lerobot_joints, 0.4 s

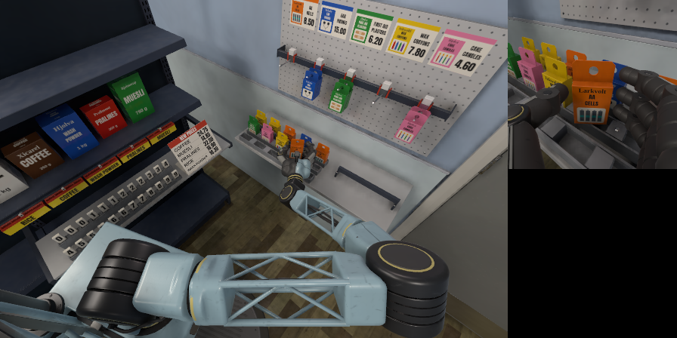R joints 76 81 52 121 -46 -43 48, 766 -190 70, 97 19 -14, 19 -98 0, 66, tips 0 -46 176, 30 44 178, 0 44 178, -30 44 178. Torso joints 543. Base. Camera 43 -285 835, 57 24 -78, 35 -94 -4
{"j1.pos": 76.0, "j2.pos": 80.8, "j3.pos": 52.3, "j4.pos": 120.7, "j5.pos": -46.5, "j6.pos": -42.6, "j7.pos": 48.2, "grip.pos": 43, "thumb_x.pos": 0.0, "thumb_y.pos": -45.7, "thumb_z.pos": 175.7, "index_x.pos": 30.3, "index_y.pos": 43.8, "index_z.pos": 178.0, "middle_x.pos": 0.0, "middle_y.pos": 43.8, "middle_z.pos": 178.1, "ring_x.pos": -30.3, "ring_y.pos": 43.7, "ring_z.pos": 178.2, "t1.pos": 542.9, "forward.pos": 0.0, "left.pos": 0.0, "turn_left.pos": 0.0}

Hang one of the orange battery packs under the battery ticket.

{"j1.pos": 75.9, "j2.pos": 80.7, "j3.pos": 52.3, "j4.pos": 120.8, "j5.pos": -46.3, "j6.pos": -42.7, "j7.pos": 48.1, "grip.pos": 37, "thumb_x.pos": 0.0, "thumb_y.pos": -40.7, "thumb_z.pos": 175.7, "index_x.pos": 30.3, "index_y.pos": 38.8, "index_z.pos": 178.0, "middle_x.pos": 0.0, "middle_y.pos": 38.8, "middle_z.pos": 178.1, "ring_x.pos": -30.3, "ring_y.pos": 38.7, "ring_z.pos": 178.2, "t1.pos": 542.9, "forward.pos": 0.0, "left.pos": 0.0, "turn_left.pos": 0.0}
